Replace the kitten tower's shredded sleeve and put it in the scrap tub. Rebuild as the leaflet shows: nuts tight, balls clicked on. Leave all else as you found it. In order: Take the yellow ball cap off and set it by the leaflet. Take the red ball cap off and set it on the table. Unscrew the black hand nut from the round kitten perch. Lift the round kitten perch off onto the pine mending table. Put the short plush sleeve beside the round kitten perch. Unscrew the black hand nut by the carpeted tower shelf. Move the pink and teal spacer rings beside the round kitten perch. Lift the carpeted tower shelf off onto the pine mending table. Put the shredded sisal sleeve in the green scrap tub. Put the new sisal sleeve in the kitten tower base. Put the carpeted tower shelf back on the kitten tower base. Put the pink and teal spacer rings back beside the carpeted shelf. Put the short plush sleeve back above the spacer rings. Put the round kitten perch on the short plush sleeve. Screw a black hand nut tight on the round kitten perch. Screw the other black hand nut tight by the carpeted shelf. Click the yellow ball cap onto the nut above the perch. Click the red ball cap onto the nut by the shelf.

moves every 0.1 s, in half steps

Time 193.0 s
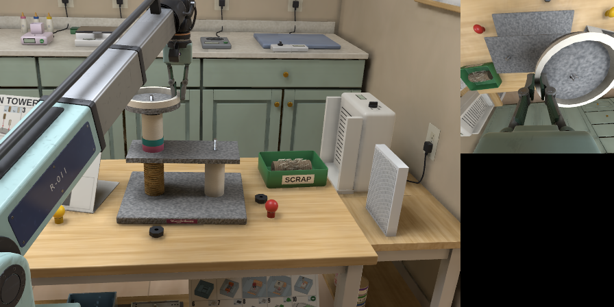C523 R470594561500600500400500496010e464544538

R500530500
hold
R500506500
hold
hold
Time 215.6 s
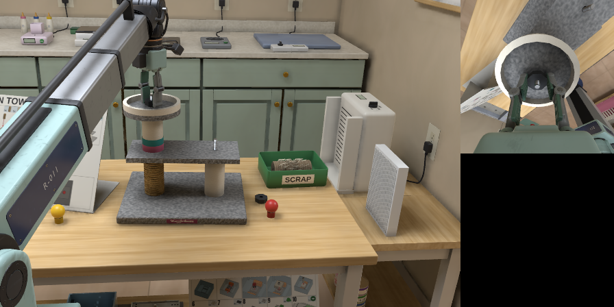C523 R452597561500600500575500434034e448547537

hold
hold
R500500500500544500500
R500500500500588500500
R500500500500618500500
R500500500500624500500
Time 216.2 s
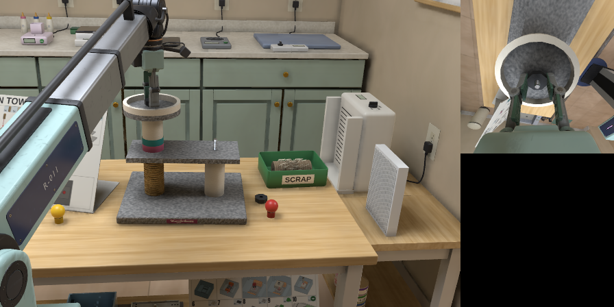C523 R452597561500600500534500406034e448547537

R500500500500626500500
R500500500500626500500
R500500500500626500500
R500500500500626500500
R500500500500628500500
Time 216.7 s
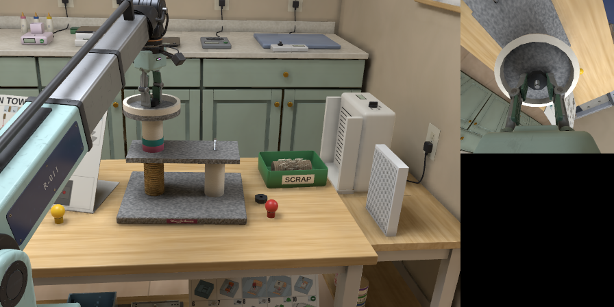C523 R452597561500600500441500419034e448547537

R500500500500628500500
R500500500500626500500
R500500500500626500500
R500500500500626500500
R500500500500626500500
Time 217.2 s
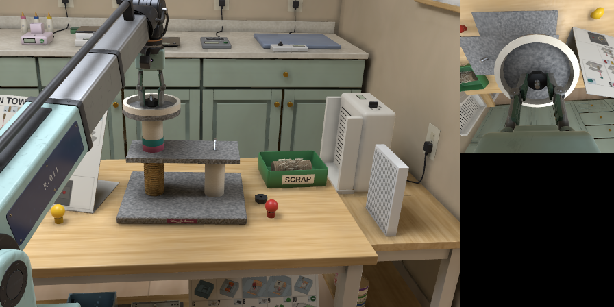C523 R452597561500600500400500503034e448547537

R500500500500626500500
R500500500500626500500
R500500500500628500500
R500500500500628500500
R500500500500626500500
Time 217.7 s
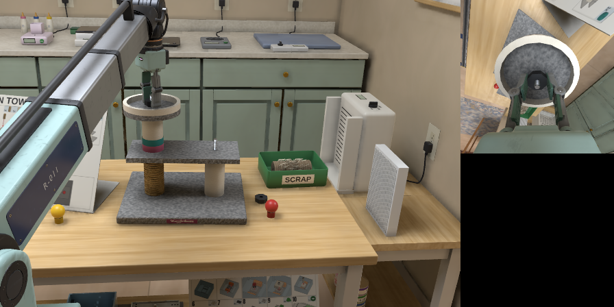C523 R452597561500600500447500585034e448547537

R500500500500626500500
R500500500500626500500
R500500500500626500500
R500500500500626500500
R500500500500626500500
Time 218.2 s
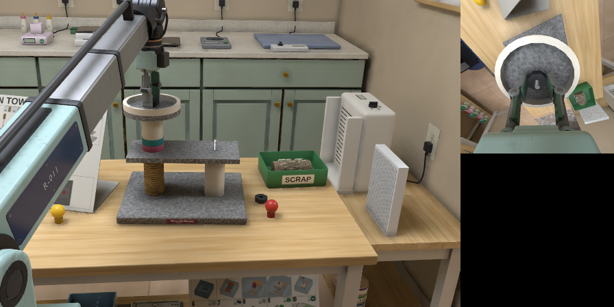C523 R452597561500600500540500592034e448547537

R500500500500626500500
R500500500500628500500
R500500500500628500500
R500500500500622500500
R500500500500590500500
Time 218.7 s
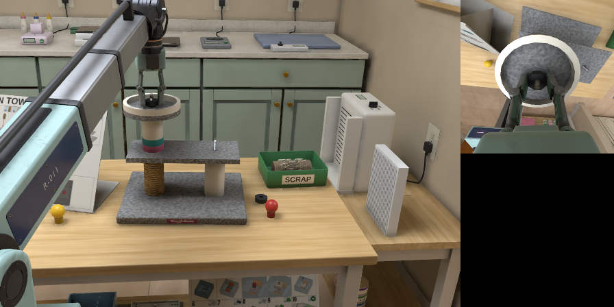C523 R452597561500600500598500520034e448547537

R500500500500554500511
R500500500500524500500
hold
hold
hold
hold
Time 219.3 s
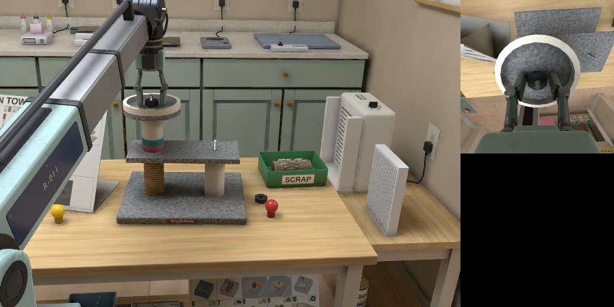C523 R452597561500600500600500504045e448547537

R500500500500456500500
R500500500500412500500
R500500500500382500500
R500500500500376500500
R500500500500374500500
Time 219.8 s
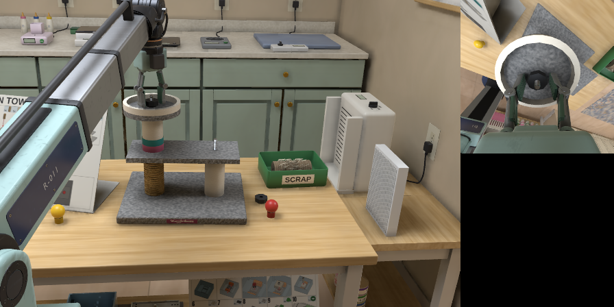C523 R452597561500600500574500568045e448547537

R500500500500372500500
R500500500500372500500
R500500500500372500500
R500500500500374500500
R500500500498374501500
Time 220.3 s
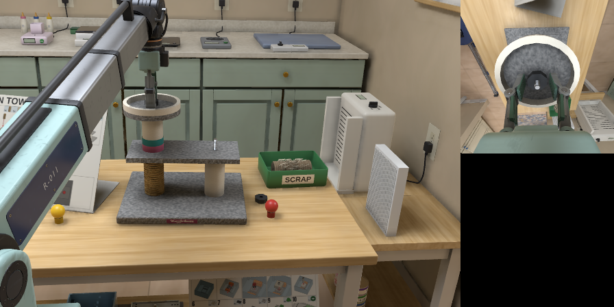C523 R452597561500600500485500599045e448547537

R500500500498372501500
R500500500500372500500
R500500500500372500500
R500500500500374500500
R500500500500374500500
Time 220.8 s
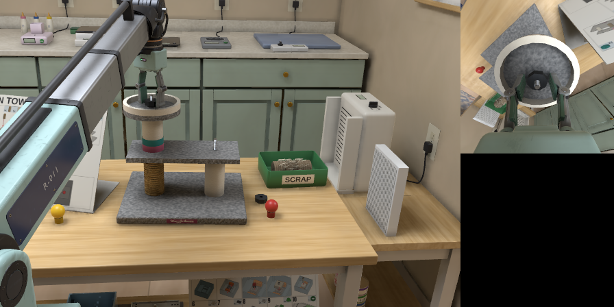C523 R452597561500600500409500542045e448547537

R500500500500372500500
R500500500500372500500
R500500500500372500500
R500500500500374500500
R500500500500374500500
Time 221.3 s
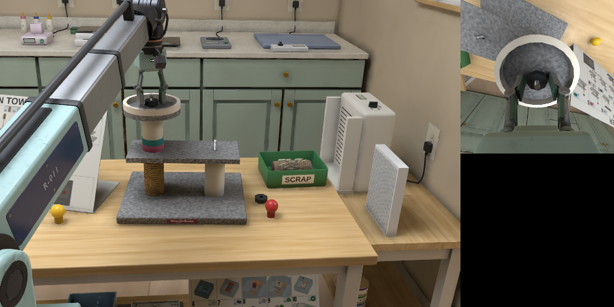C523 R452597561500600500415500448045e448547537

R500500500500374500500
R500500500500372500500
R500500500500372500500
R500500500500372500500
R500500500500374500500
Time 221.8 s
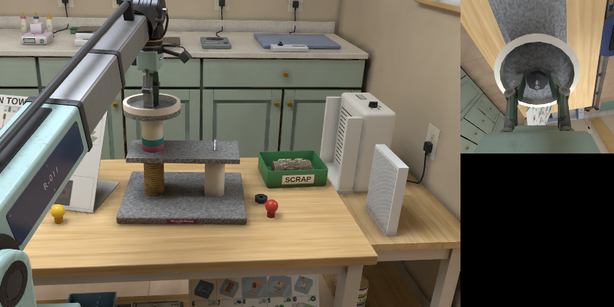C523 R452597561500600500496500400045e448547537

R500500500500374500500
R500500500500372500500
R500500500500380500500
R500500500500416500500
R500500500500458500500
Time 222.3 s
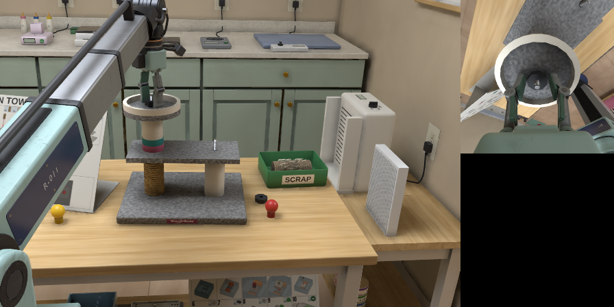C523 R452597561500600500572500430045e448547537

hold
R500500500500498500460
R500500500500500500460
R500500500500500500460
R500500500500500500464
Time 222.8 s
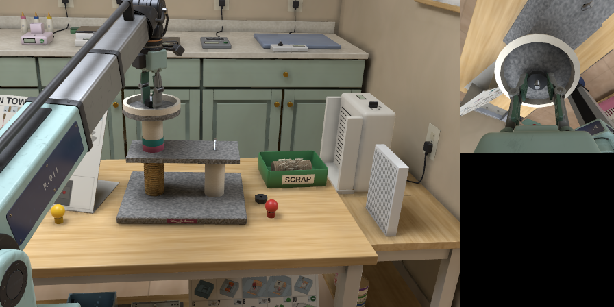C523 R452597561500600500574500432035e448547537

hold
hold
R500500500500548500500
R500500500500594500500
R500500500500628500500
R500500500500634500500
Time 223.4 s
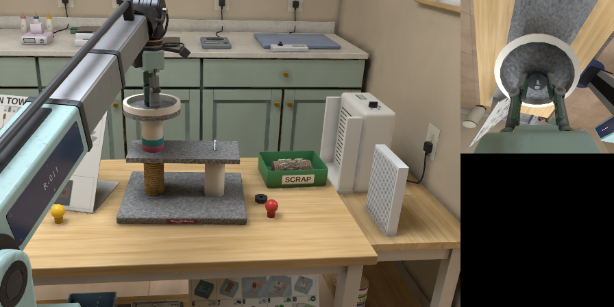C523 R452597561500600500537500407035e448547537

R500500500500634500500
R500500500500634500500
R500500500500636500500
R500500500500636500500
R500500500500636500500
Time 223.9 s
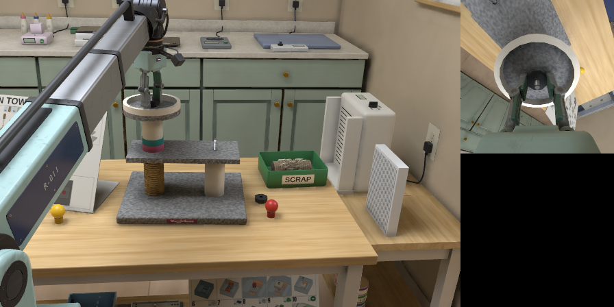C523 R452597561500600500439500421035e449547537

R500500500500636500500
R500500500500636500500
R500500500500636500500
R500500500500634500500
R500500500498634501500
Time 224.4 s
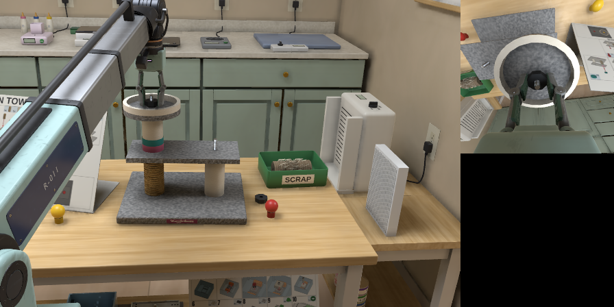C523 R452597561500600500401500513035e448547537

R500500500498636501500
R500500500500636500500
R500500500499636498500
R500500500499636498500
R500500500500636500500
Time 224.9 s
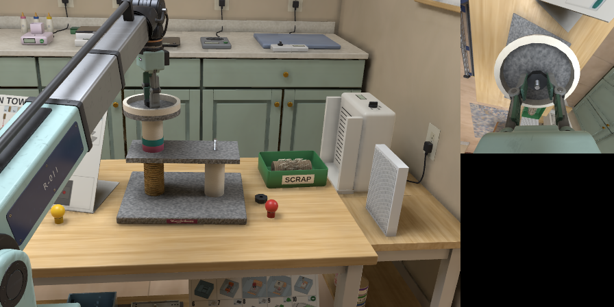C523 R452598561500600500462500592035e448547537

R500500500500636500500
R500500500500636500500
R500500500500636500500
R500500500500636500500
R500500500500634500500
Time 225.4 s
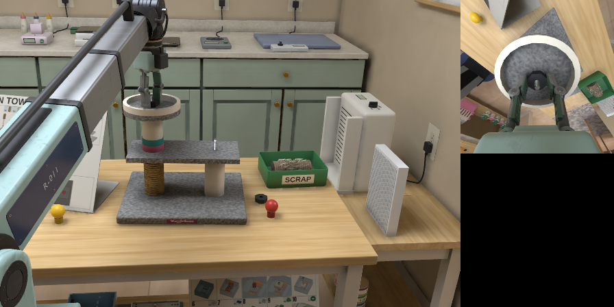C523 R452598561500600500561500579034e448547537

R500500500500634500500
R500500500500628500500
R500500500500598500500
R500500500500560500511
R500500500500526500500
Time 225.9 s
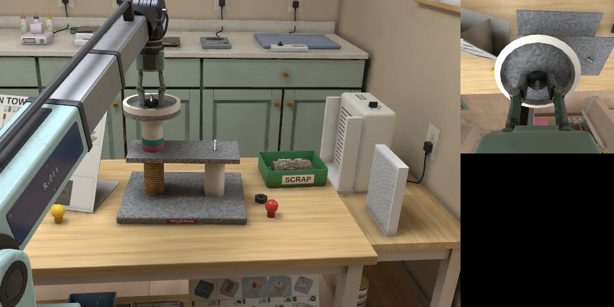C523 R452598561500600500600500508034e448547537

hold
hold
hold
hold
R500500500500456500500
R500500500500412500500
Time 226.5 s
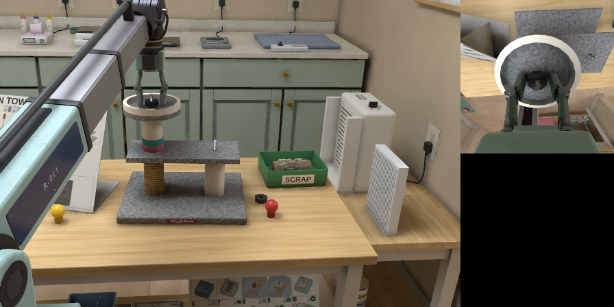C523 R452598561500600500600500510046e448547537

R500500500500380500500
R500500500500374500500
R500500500500372500500
R500500500500372500500
R500500500500372500500
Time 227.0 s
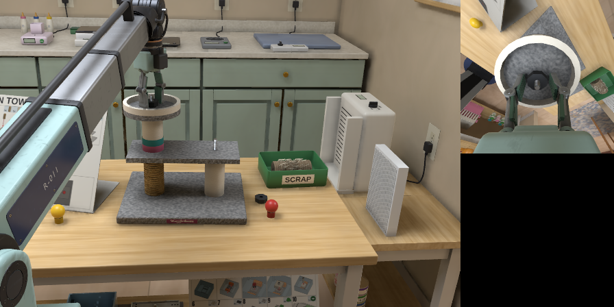C523 R452598561500600500550500587046e448547537

R500500500500372500500
R500500500500372500500
R500500500500372500500
R500500500500374500500
R500500500498374501500
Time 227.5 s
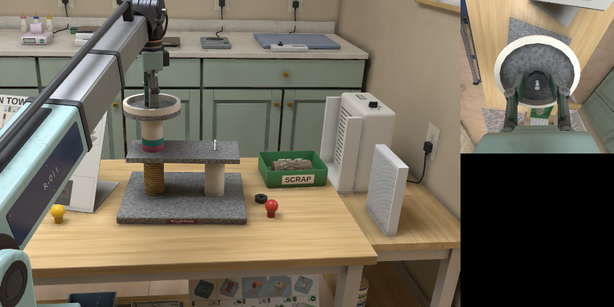C523 R452598561500600500455500589046e448547537

R500500500498372501500
R500500500500372500500
R500500500500372500500
R500500500500372500500
R500500500500372500500
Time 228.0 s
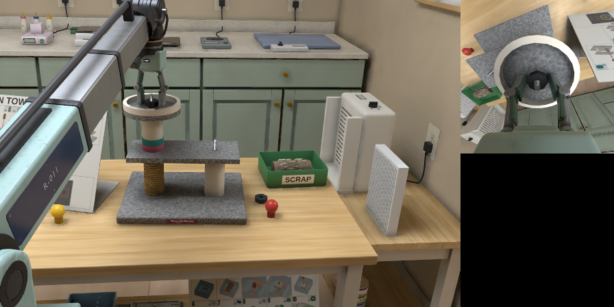C523 R452598561500600500401500512046e448547537

R500500500500372500500
R500500500500372500500
R500500500500372500500
R500500500500372500500
R500500500500372500500
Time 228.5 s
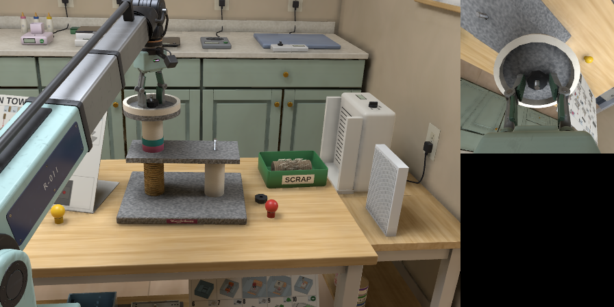C523 R452598561500600500435500424046e448547537

R500500500500372500500
R500500500500372500500
R500500500500372500500
R500500500500372500500
R500500500500372500500
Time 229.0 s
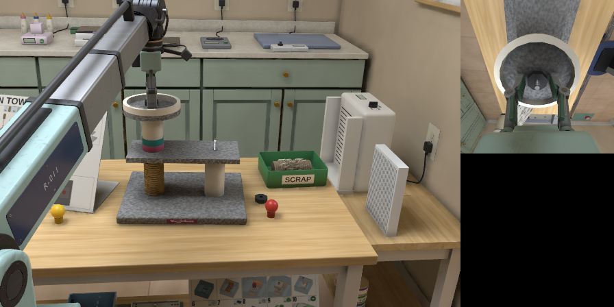C523 R452598561500600500528500404046e448547537

R500500500500380500500
R500500500500416500500
hold
hold
R500500500500498500460
